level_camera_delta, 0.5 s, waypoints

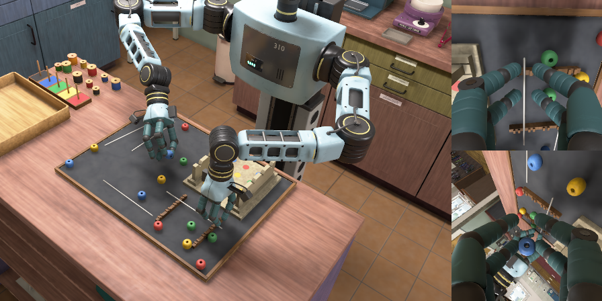R -105 829 890, 15 56 -81, 43 70 56, 16, tips 18 -16 131, 19 16 131, -19 17 131, -19 -17 131. L 46 893 740, -2 99 -12, -60 -10 -79, 11, tips 19 14 131, 19 -14 131, -19 -14 131, -19 14 131. Base. Camera 949, 5 67 74, 100 -8 0

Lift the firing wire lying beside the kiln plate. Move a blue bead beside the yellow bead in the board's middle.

R500500500500500500501t500500500i500500500m500490497r500510497 L500526501500500500499t500500500i500500500m500500500r500500500
